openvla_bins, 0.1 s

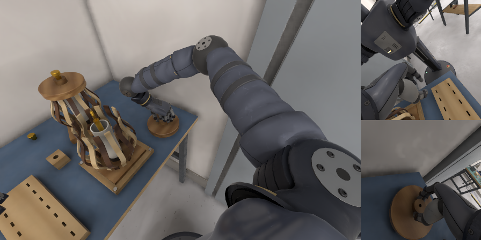R -79 -3 725, 0 68 73, 100 -5 4, 33, tips 15 21 124, 24 69 125, 6 69 125, -10 40 61, -21 40 54. L -341 183 277, 0 68 73, -84 -39 37, 12, tips 15 -28 124, 16 -66 125, 6 -44 74, -10 -41 66, -21 -39 60. Base. Camera 570, 0 -68 -73

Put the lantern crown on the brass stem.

128 128 127 128 128 128 47 128 128 128 128 128 128 128 128 128 128 128 128 128 128 128 128 128 128 128 128 128 30 128 128 128 128 128 128 128 128 128 128 128 128 128 128 128 128 128 128
